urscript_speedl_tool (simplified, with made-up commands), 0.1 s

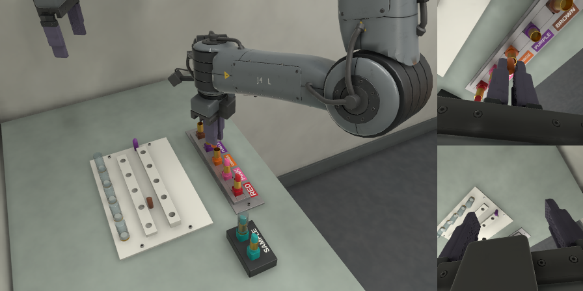R -339 404 780, 0 100 0, 11 0 99, 94. L -18 570 637, 0 100 0, 59 0 81, 11. Base. Camera 668, -1 69 73, 100 1 0

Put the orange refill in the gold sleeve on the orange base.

right: speedl(in_tool([0.000, 0.000, 0.000, 0.00, 0.00, 0.00]), a=5)
right: rq_move(0)
left: speedl(in_tool([-0.006, 0.004, 0.004, 0.00, 0.00, 0.00]), a=5)
left: rq_move(228)
set_base([0.000, 0.000, 0.00])
